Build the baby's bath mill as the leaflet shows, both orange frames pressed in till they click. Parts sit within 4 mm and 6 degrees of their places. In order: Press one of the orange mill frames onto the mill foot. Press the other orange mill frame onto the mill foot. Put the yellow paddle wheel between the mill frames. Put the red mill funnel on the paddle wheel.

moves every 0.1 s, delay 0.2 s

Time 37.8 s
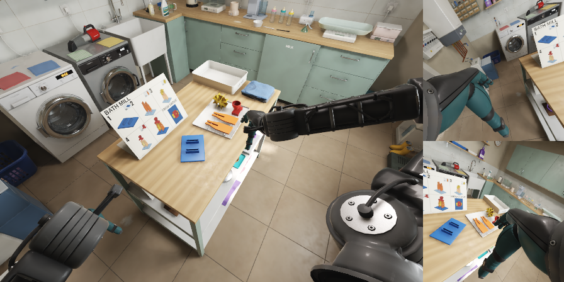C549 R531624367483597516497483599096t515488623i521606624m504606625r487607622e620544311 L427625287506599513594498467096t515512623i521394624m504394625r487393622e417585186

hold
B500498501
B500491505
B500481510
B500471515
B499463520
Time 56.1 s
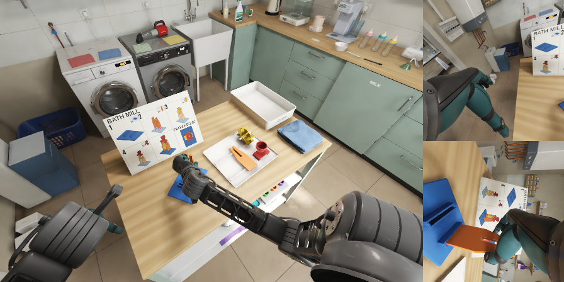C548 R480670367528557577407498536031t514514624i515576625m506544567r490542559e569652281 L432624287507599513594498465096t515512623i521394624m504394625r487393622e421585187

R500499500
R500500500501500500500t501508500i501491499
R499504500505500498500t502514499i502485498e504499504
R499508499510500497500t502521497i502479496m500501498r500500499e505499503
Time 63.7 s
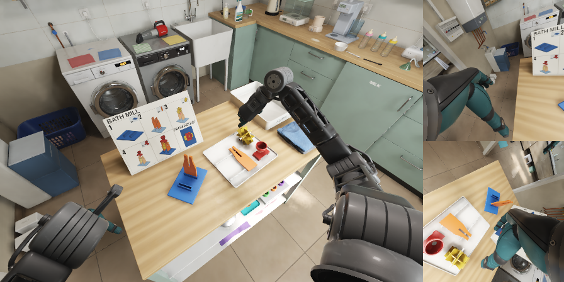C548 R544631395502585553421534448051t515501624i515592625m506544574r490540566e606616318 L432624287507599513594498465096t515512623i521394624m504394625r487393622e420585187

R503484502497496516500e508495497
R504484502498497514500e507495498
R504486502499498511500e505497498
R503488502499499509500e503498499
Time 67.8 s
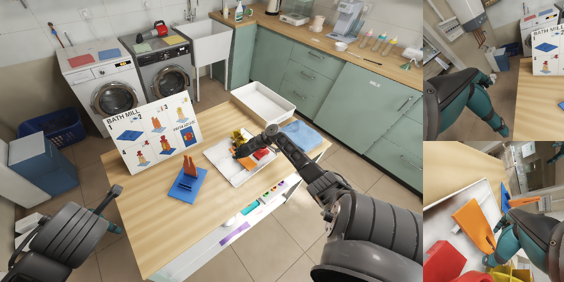C548 R543698399465582546421499439041t515508624i515584625m506544574r490540566e595632311 L432624287507599513594498465096t515512623i521394624m504394625r487393622e421585187

R500503501t500504500i500495500
Rt500504500i500495500
Ri500495500
Rt500504500i500499500
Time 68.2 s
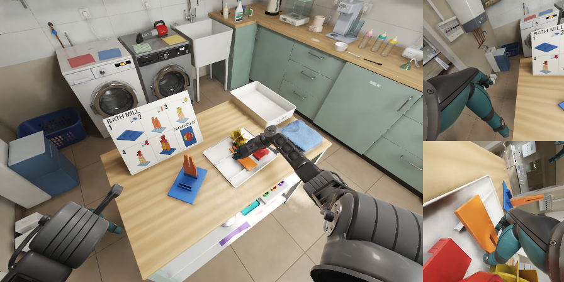C548 R542700400465582546420500439034t514512624i515578625m506544574r490540566e592632312 L432624287507599513594498465096t515512623i521394624m504394625r487393622e421585187

Rt501503500i501497500
Rt501505499i501494499m500500497r500500497
hold
R500498500499500499500t500506499i500493499m500500497r500500497
R500495500t500506500m500500497r500500497
R501489499498500499500m500500497
R502484498497500498500m500500497r500501498
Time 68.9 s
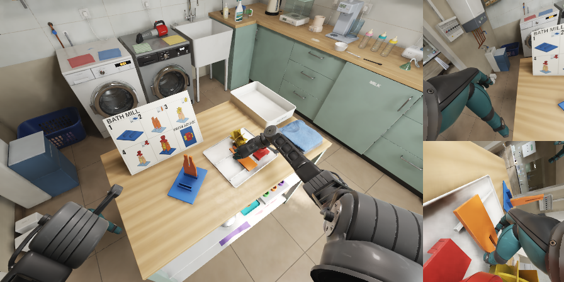C548 R542700399465582545420500439031t515513624i515576625m506544571r490540563e592632312 L432624287507599513594498465096t515512623i521394624m504394625r487393622e421585187

R503477498496500497500
R504472496495500496500e517489502
R508468491493500495500m500500499r500501499
R511466486492500494500
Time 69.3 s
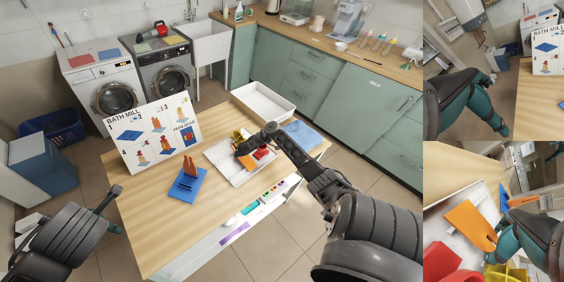C548 R543693399468585542420500439031t515513624i515576625m506544568r490541560e596630312 L432624287507599513594498465096t515512623i521394624m504394625r487393622e421585187

R511464482493500495500
R508463480494500496500
R494465480495500497500
R478466480
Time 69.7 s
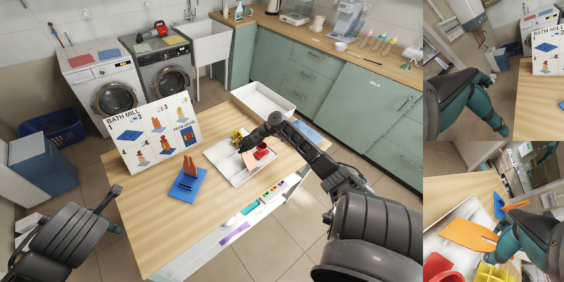C548 R547680393475591534420500440031t515514624i515575625m506544567r490542559e605625311 L432624287507599513594498465096t515512623i521394624m504394625r487393622e420585187

R468471479499502500500
R466477476500505501500
R467484474502509501500
R469489473503512502500
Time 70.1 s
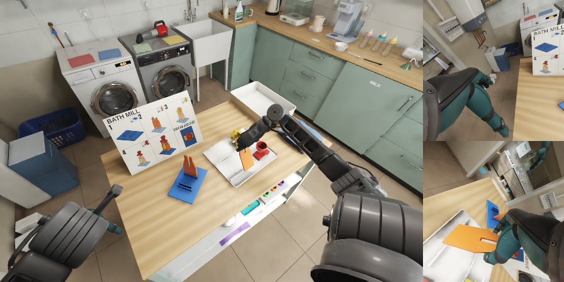C548 R540666384478593530419500441031t515514624i515575625m506544567r490542559e609623308 L432624287507599513594498465096t515512623i521394624m504394625r487393622e421585187

R472495471503515502500
R474498470503517503500
R474500469503518503500
R474500469504518502500
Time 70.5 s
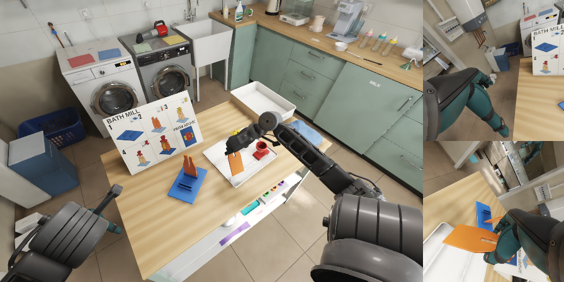C548 R527661373482591537411501455031t515514624i515575625m506544567r490542559e611628300 L432624287507599513594498465096t515512623i521394624m504394625r487393622e421585187

R474500469504518502500
R474499469504518503500
R473500470504518503500
R472500472504518502500
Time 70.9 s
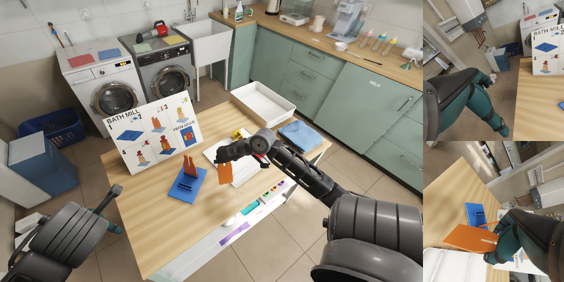C548 R517661361490588546402500480031t515514624i515575625m506544567r490542559e610634289 L432624287507599513594498465096t515512623i521394624m504394625r487393622e420585187

R471500476504518502500
R470500481504517502500
R467501489503516502500
R463501498503514501500e460515499
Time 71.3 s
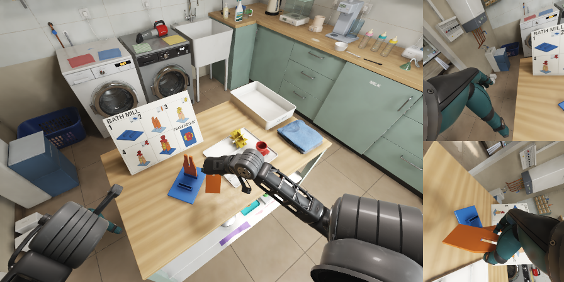C548 R505661350500586552400496506031t515514624i515575625m506544567r490542559e601643277 L432624287507599513594498465096t515512623i521394624m504394625r487393622e421585187

R460502508503512501500e460511513
R460503515503511501500e463506524
R464503515502509501500e465504521
R471502514502507501500e470503514
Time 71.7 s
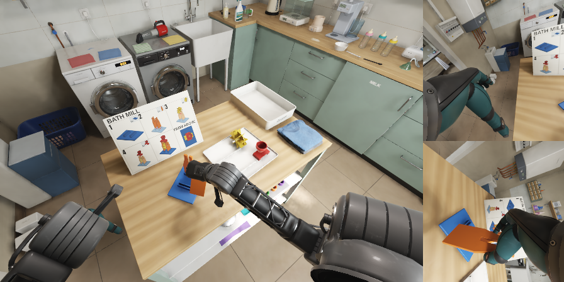C548 R493661347508584554403494524031t515514624i515575625m506544567r490542559e584650275 L432624287507599513594498465096t515512623i521394624m504394625r487393622e421585187

R481502509501505501500e480502509
R489501505e491500509
R495500502e497499506
R498500501t499506500i501495500e499499503
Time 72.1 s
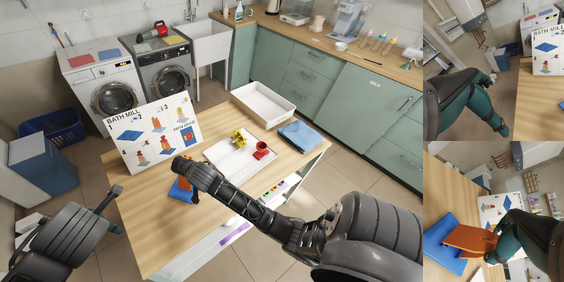C548 R479662354514582555407492537031t515514624i515575625m506544567r490542559e571651281 L432624287507599513594498465096t515512623i521394624m504394625r487393622e421585187

R500501500500500500500
hold
hold
hold
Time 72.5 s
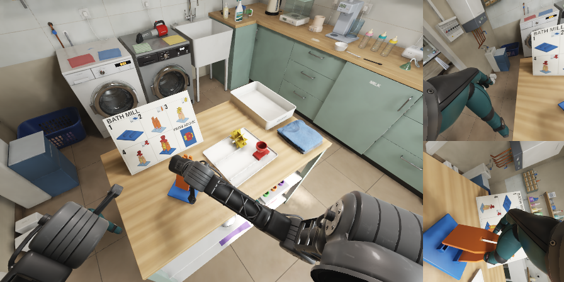C548 R477663355514582555408491537030t514514625i515575626m506544567r490542559e571651283 L432624287507599513594498465096t515512623i521394624m504394625r487393622e421585187

R500502503502501500500
R500504506503501499500
R500506507503501499500
R501505507503500499500
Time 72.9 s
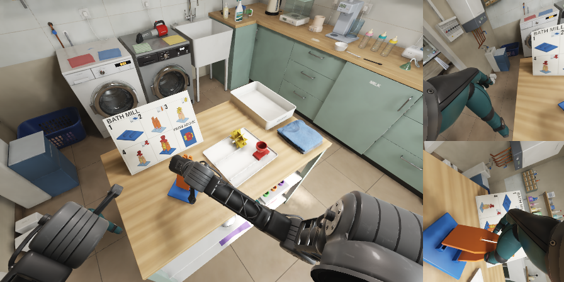C548 R477663355515581556408491538030t514514625i515575626m506544567r490542559e571651283 L432624287507599513594498465096t515512623i521394624m504394625r487393622e420585187

R501505505502500500500
R501504503
R501503503
R501503504
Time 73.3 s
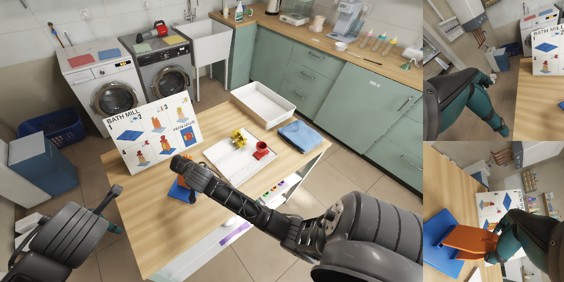C548 R478665358516579559408491538030t514514625i515575626m506544567r490542559e571651283 L432624287507599513594498465096t515512623i521394624m504394625r487393622e420585187

R502503504
R502504503t501505499
R503504503
R503503503
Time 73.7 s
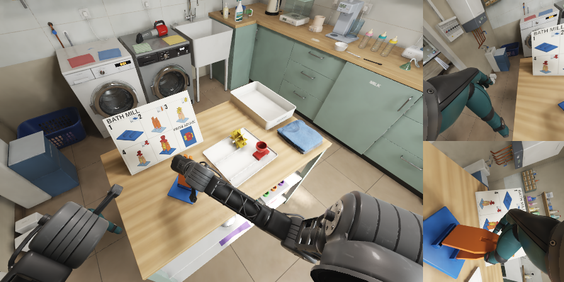C548 R478667359516579559408490538030t514514625i515575626m506544567r490542559e572651284 L432624287507599513594498465096t515512623i521394624m504394625r487393622e421585187

R504502503
R504502502501500499500
R501501496504500498500
R496501490508500496500
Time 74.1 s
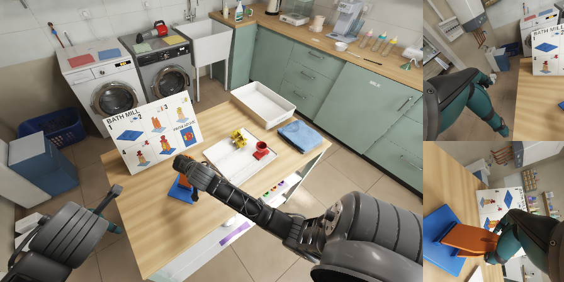C548 R480668361516579559408491538030t514514624i515575626m506544567r490542559e573651284 L432624287507599513594498465096t515512623i521394624m504394625r487393622e421585187

R492503485511500493500
R489504483513499491500
R488504484512499491500e494500500
R489505485510499492500e496498509
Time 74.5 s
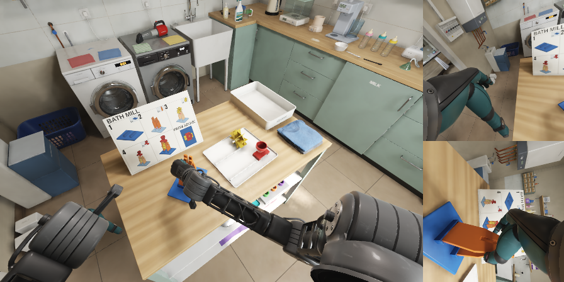C548 R478668357522570568407493537030t515514624i515575626m506544567r490542559e572651281 L432624287507599513594498465096t515512623i521394624m504394625r487393622e421585187

R491503490507500493500e495499509
R494502494504500495500
R496500497
hold
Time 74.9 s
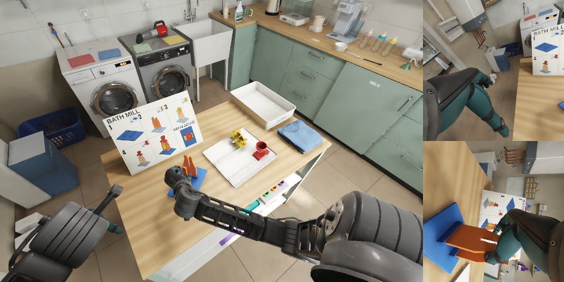C548 R474670352528558577406498535030t515514624i515575626m506544567r490542559e570651282 L432624287507599513594498465096t515512623i521394624m504394625r487393622e420585187

hold
hold
R500504499505500498500t501511499i501489498
R500508499511500496500t501518498i502482496m500501499r500500499
R500510498512500496500t501521497i502480495m500501498r500501498
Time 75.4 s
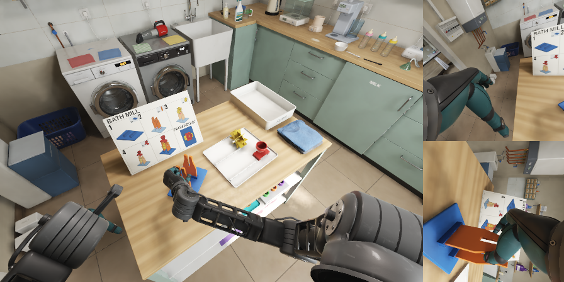C548 R474670351529557577406499535030t515514624i515575626m506544567r490542559e569651282 L432624287507599513594498465096t515512623i521394624m504394625r487393622e421585187

R500509498510500497500t501522496i502479495m500501497r500501498
R500509498505500498500t502522496r500501498
R501511498t504522496
R502513498m500500499
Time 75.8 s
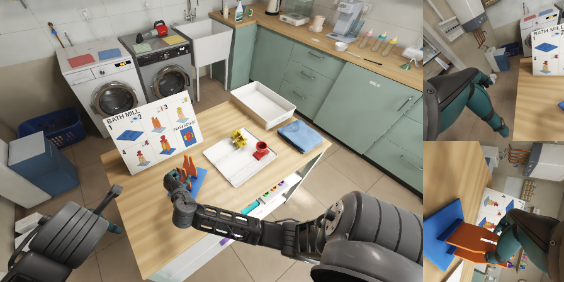C548 R473672351531543585406498535029t513515624i515574625m506545565r490543558e569651282 L432624288507599513594498465096t515512623i521394624m504394625r487393622e421585187

R503515497499500499500
R504514497
R505512497
hold
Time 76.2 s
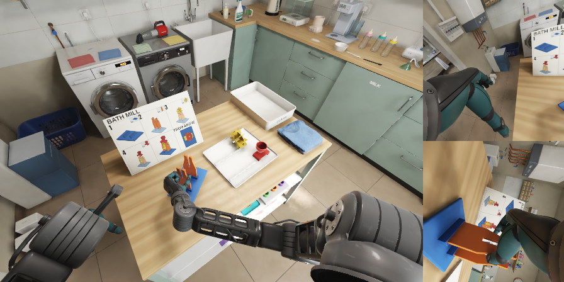C548 R473674351531541586406498535030t509515624i514575625m506545563r490543557e569652281 L432624288507599513594498465096t515512623i521394624m504394625r487393622e421585187

hold
hold
Rt504511499i502488498
Rt501500500i500499500
Rt500498500i500502500
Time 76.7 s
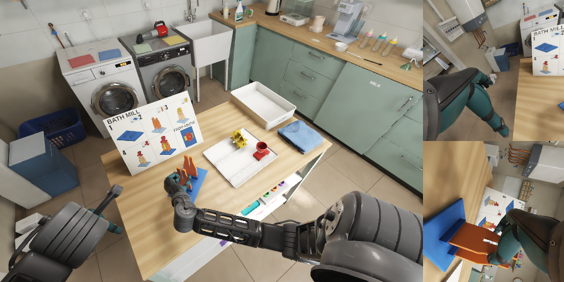C548 R474674351531541586406497535030t508515623i514576625m506545563r490543556e570652281 L432624288507599513594498465096t515512623i521394624m504394625r487393622e421585187

Rt502495500i500502500
Rt503490501i501507500m500499503r500499502
Rt505487501i502512500m500499507r500499505
Rt506491501i503513500m500498507r500499505
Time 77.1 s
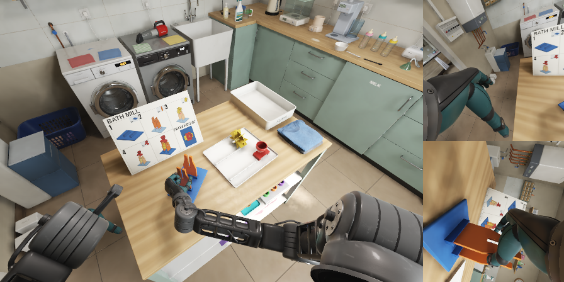C548 R474676350531541585406499535036t507513623i513582625m506545563r490543556e570652281 L432624287507599513594498465096t515512623i521394624m504394625r487393622e421585187

Rt505497500i502506500m500500506r500499505
Ri500499500m500500504r500499504
Rm500500503r500499504
Rt501500500m500500502
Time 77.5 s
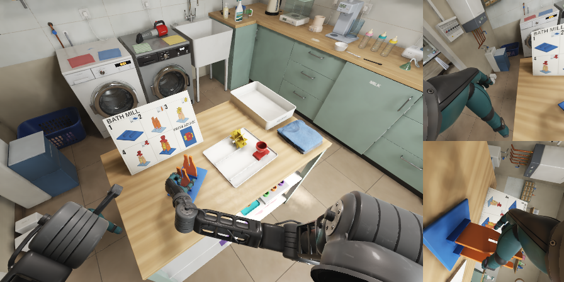C548 R475676350532542585406499535052t514501624i516595625m506543571r490541563e570652281 L432624287507599513594498465096t515512623i521394624m504394625r487393622e421585187

hold
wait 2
R499498498
R498496495
R497491491
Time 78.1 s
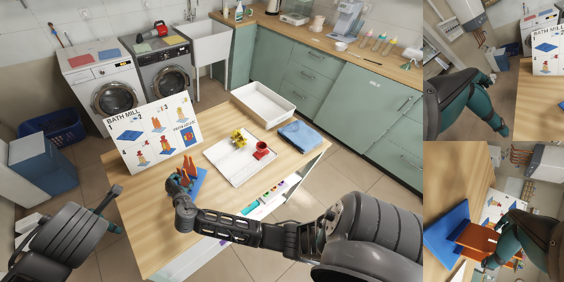C548 R475676350532542585406499535051t515502624i515592625m506543574r490541566e570652281 L432624287507599513594498465096t515512623i521394624m504394625r487393622e420585187

R495485487
R494476484e496500500
R493467483e495498510
R494457486e493498512
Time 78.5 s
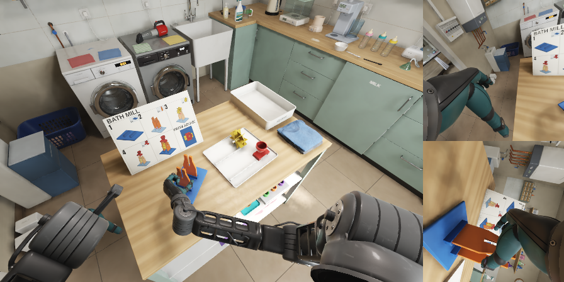C548 R474674348532542585406499535051t515502624i515592625m506543574r490541566e569652279 L432624287507599513594498465096t515512623i521394624m504394625r487393622e420585187

R496450489
R497446493
R499445497
R499445499e480498509
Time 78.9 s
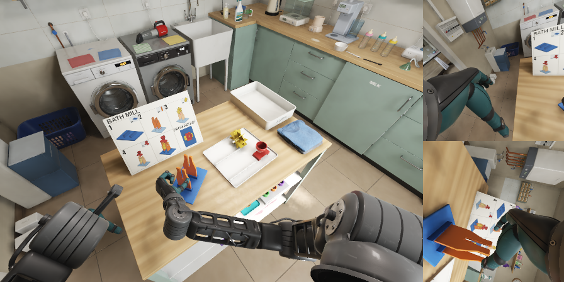C548 R471656341531542585406499535051t515502624i515592625m506543574r490541566e566651282 L432624287507599513594498465096t515512623i521394624m504394625r487393622e421585187

R500448500e479496516
R500456500e481494520
R500465500e483494518
R500476500
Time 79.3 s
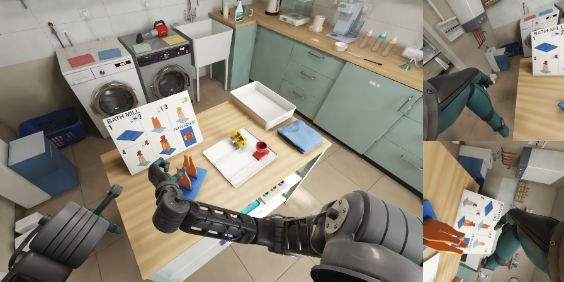C548 R471634340531542585406499535051t515502624i515592625m506543574r490541566e559651286 L432624287507599513594498465096t515512623i521394624m504394625r487393622e421585187

R500486500
R500494500
hold
hold
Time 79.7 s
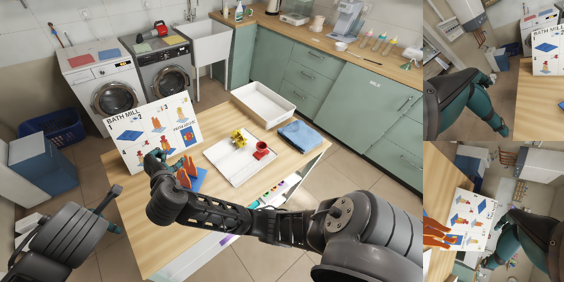C548 R471622340532542585406499535051t515502624i515592625m506543574r490541566e553649291 L432624287507599513594498465096t515512623i521394624m504394625r487393622e421585187

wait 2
R500501503499501501500
R501502508498502503500
R503503513496504505500e501499503
R505505518493505508500e502498504
